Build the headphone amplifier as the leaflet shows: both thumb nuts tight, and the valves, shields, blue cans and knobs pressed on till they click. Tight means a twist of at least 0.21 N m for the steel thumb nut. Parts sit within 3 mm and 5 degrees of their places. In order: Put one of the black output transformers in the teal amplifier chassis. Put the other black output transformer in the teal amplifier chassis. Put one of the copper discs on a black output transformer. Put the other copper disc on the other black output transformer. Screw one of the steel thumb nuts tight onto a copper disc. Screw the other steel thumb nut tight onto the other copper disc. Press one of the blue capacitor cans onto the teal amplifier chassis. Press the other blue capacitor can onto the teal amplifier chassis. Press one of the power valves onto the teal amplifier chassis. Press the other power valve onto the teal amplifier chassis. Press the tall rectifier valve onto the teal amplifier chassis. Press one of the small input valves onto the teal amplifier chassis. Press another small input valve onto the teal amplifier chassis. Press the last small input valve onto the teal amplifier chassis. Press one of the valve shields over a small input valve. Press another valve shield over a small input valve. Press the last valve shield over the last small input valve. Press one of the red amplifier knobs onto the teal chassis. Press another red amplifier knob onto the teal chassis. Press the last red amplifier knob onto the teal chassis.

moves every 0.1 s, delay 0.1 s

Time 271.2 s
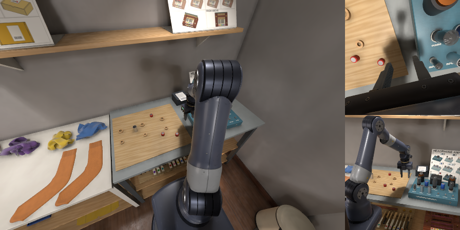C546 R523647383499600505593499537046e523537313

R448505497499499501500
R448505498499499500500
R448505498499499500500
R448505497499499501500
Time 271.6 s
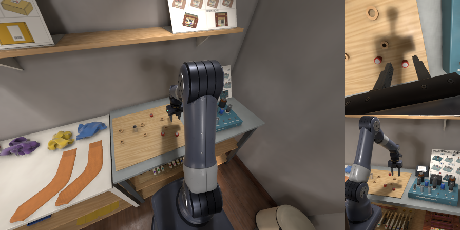C546 R500650382499600504592499539046e513539316

R448505497499499501500
R448505498499498500500
R448506498
R448505497499499500500
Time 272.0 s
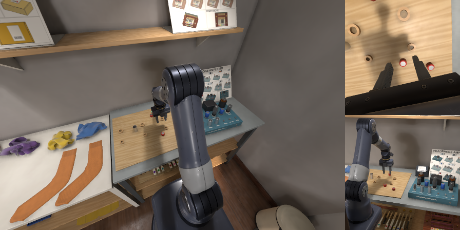C546 R477652382500600502591499541046e502543319

R449504497
R448505498499499501500
R449505497499499501500
R450505497499499500500
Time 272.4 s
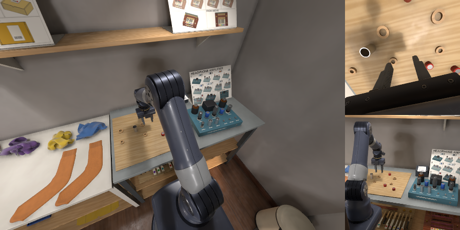C546 R454655381500600501591500542046e491550321

R452506498499499500500
R463509498
R479512498
R492510499
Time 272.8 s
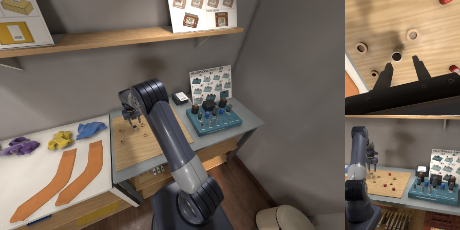C546 R436658380501600499590500543046e481558324

R498504500
hold
R502499499500499500500
hold
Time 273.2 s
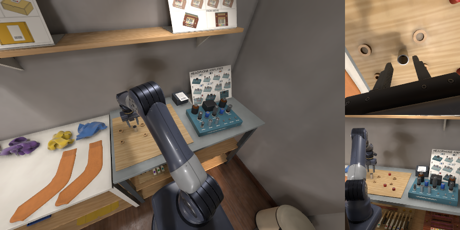C546 R434661380500600499590500543046e480559324

hold
R501502500
R501508499
R501514499
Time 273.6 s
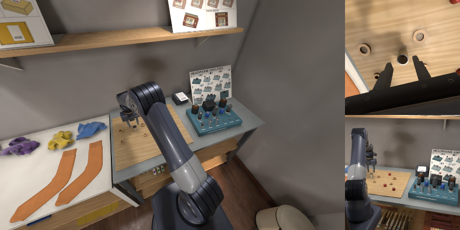C546 R434662380500600499590500543046e480560324

R501519499
R501518500
R502514499
R502508499
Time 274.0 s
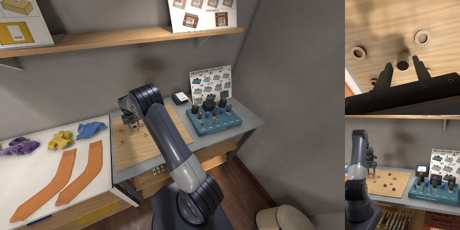C546 R434669380500600499590500543046e478563326

hold
hold
R501499500500500500470
hold
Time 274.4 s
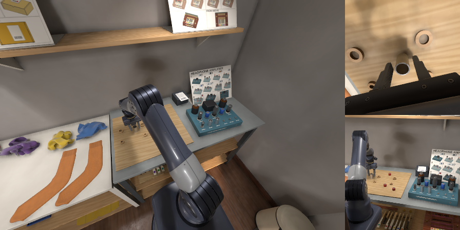C546 R434671380500600499590500543046e478563327

hold
R501499499
hold
hold
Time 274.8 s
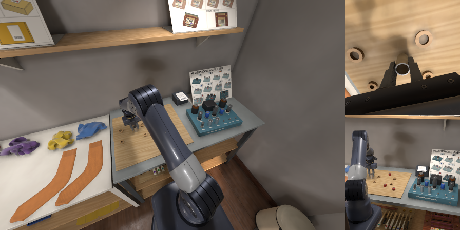C546 R434671380501600499590500543027e478564327

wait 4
R502499499
hold
hold
R502497499
R502490499
R504481500
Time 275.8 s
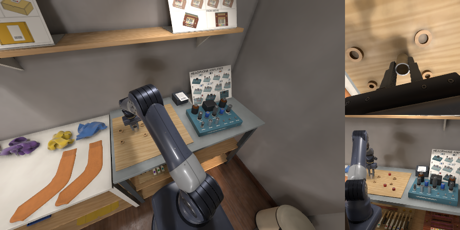C546 R435669380500600499590500543027e479562326

R517475500
R532474499500501500500
R543478500
R548485500500501500500
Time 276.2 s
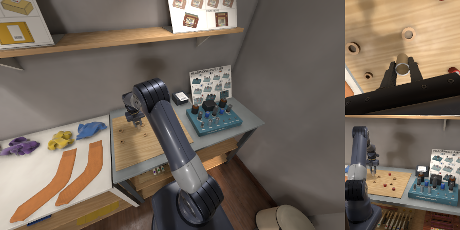C546 R446659380500600500591500542027e487553323

R551488500500501500500
R552488500500501500500
R552489500500501499500
R551489499500502499500
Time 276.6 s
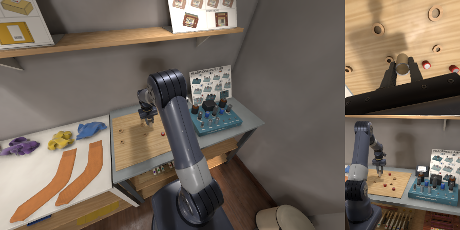C546 R469655380500600500591500541027e500545320

R551489500
R552488500500501500500
R551488500500501500500
R551489500500501499500
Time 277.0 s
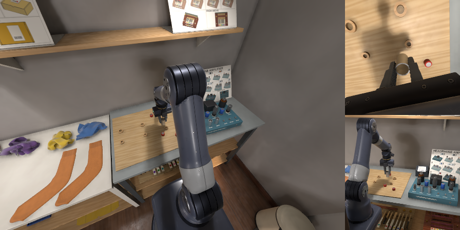C546 R491650380499600500592501539027e511540316

R551489500500501499500
R551489500
R551489500500501499500
R552489499500502499500
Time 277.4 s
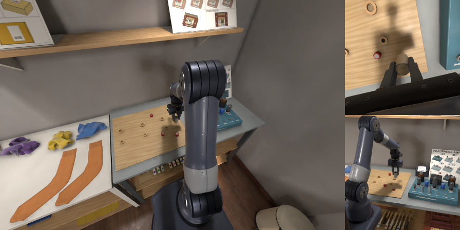C546 R513645380500600500593500538027e520537312

R551489499
R551489500500501500500
R550489500
R550491500500501499500
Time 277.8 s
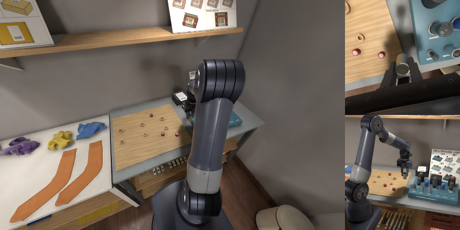C546 R535640380499600499593501536027e529535310

R548496500500501499500
R542503500500501499500
R528510500500501499500
R513514500
